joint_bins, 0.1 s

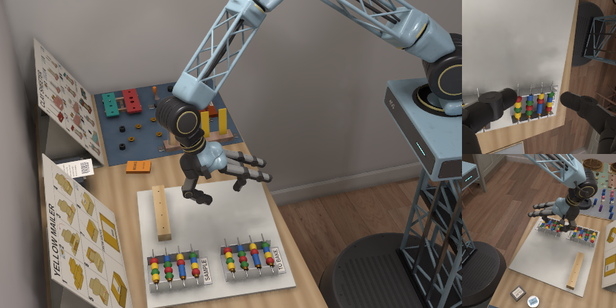R joints 14 52 35 91 -24 68 -155, 685 117 169, -37 0 -93, -93 -6 37, 59, tips 0 -43 167, 30 124 157, 0 40 169, -30 125 157. Torso joints 584. Camera 841 1237 1228, -12 -76 -63, -99 16 0

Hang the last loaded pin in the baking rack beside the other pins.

done
